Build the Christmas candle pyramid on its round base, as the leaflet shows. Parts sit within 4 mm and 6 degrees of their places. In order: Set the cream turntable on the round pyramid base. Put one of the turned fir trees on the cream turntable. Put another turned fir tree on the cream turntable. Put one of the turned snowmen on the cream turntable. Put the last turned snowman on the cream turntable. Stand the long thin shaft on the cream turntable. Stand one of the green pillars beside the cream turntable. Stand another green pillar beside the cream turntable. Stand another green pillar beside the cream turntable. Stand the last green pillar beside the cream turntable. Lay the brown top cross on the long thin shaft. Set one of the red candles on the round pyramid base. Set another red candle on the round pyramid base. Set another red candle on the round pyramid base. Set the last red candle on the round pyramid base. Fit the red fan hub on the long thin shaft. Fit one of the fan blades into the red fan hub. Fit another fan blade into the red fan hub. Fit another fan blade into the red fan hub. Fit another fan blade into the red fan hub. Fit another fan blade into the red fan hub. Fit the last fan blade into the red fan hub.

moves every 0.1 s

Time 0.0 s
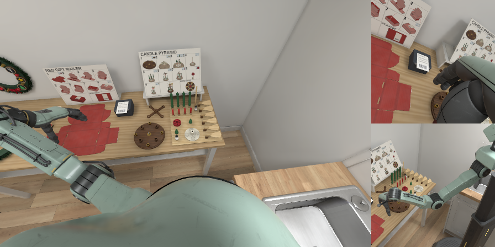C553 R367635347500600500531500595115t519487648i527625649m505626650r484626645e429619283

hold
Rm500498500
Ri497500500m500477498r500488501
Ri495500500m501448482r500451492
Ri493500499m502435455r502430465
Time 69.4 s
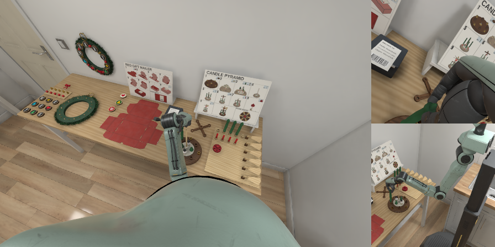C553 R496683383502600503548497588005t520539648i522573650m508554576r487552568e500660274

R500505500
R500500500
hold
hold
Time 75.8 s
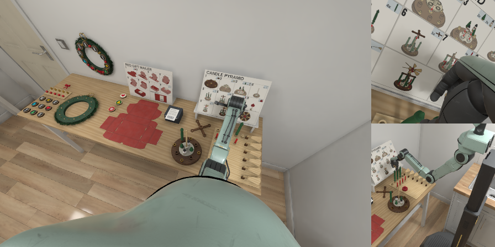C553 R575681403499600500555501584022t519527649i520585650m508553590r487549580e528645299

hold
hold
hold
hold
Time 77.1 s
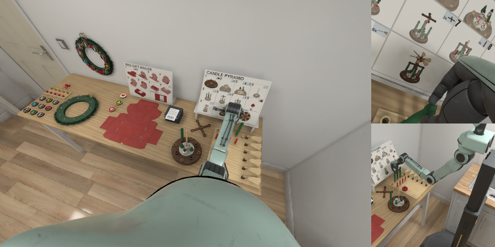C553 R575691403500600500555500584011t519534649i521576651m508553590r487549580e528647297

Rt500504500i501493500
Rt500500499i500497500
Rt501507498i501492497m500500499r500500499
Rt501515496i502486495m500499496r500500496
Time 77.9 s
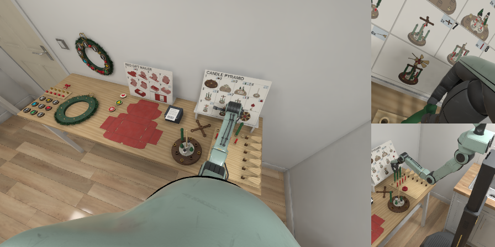C553 R575689403501600500555499584005t519537648i521571650m508552584r487549575e528647297

R500487500m500500496r500500497
R500492500m500500496r500501497
hold
R500500500m500500496r500501497
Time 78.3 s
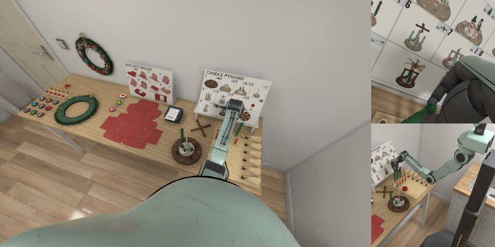C553 R575685403500600500555499584005t519537648i521571650m508552580r487549571e528646298

hold
R498499500
R490495499m500502498r500501498
R479490498
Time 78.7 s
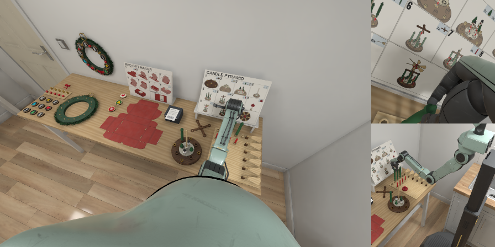C553 R573684403500600500555500584006t519537648i521571650m508553576r487550569e527647298

R465487496
R455485494
R450485491
R450485490
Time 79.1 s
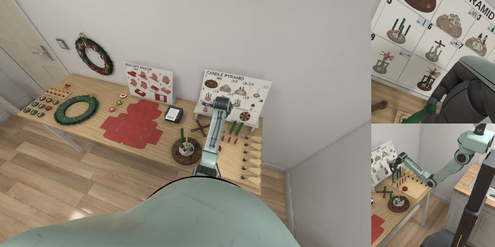C553 R555678400501600501555499584007t519537648i521571650m508554575r487551567e519650294

R451486488
R451486486
R451487483499500501500
R452487481
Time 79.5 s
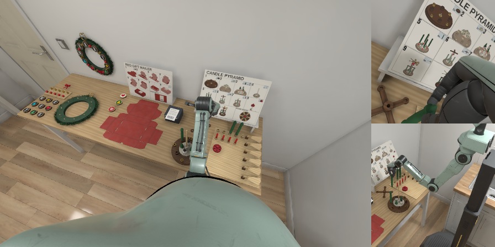C553 R533672394501600501555499583007t519537648i521571650m508554575r487551567e510654290

R453487479
R454488476
R456489474
R457491471
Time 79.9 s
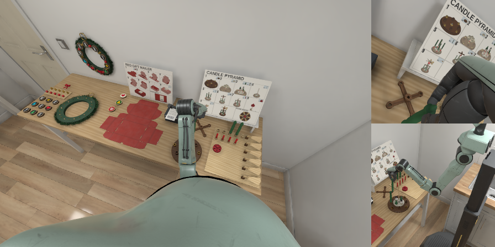C553 R513666384501600501555499583007t519537648i521571650m508554575r487551567e503656284

R458494468
R460498465
R464505463t503520494r500501500
R469514463
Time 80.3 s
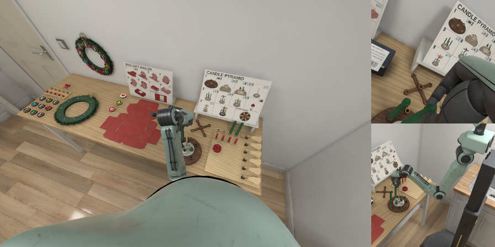C553 R496666369501600501555499583007t519537648i521571650m508554575r487551567e499660273

R477526469
R484535478
R491533489
R496525497
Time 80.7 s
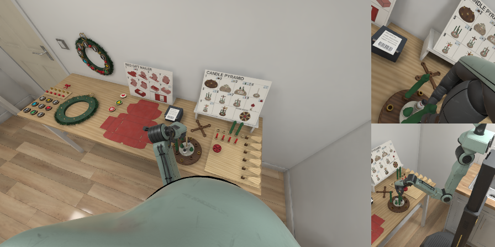C553 R488678359501600500555499583006t519537648i521571650m508554575r487552567e500663261

R498513500
hold
hold
hold
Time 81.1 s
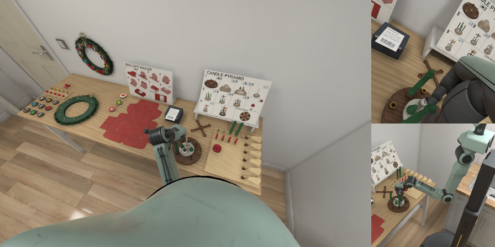C553 R488682359500600500555500583006t519537648i521571650m508554575r487552567e500663259

hold
R500500501
R500501501
R500502500
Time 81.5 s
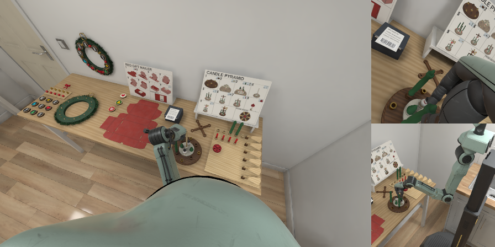C553 R488682359500600500555500583006t519537648i521571650m508554575r487552567e500663259

R501502500
R500502500
R500503500
R500503500
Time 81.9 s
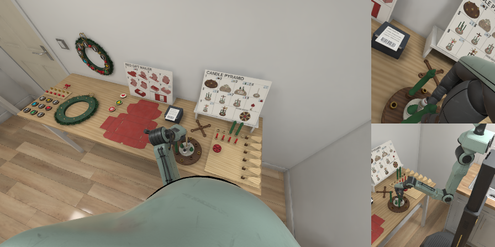C553 R488683359500600500555500583006t519537648i521571650m508554575r487552567e500663258

R500504500
R500505499
R500505499
R500505500
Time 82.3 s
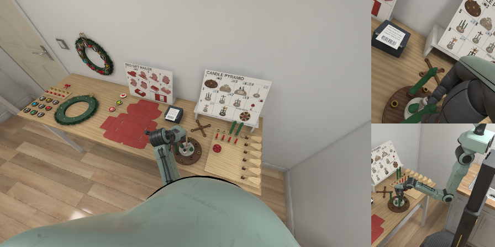C553 R488685359500600500555500583006t519537648i521571650m508554575r487552567e501663258

R500505500
R500504500
R500504500
R500505500
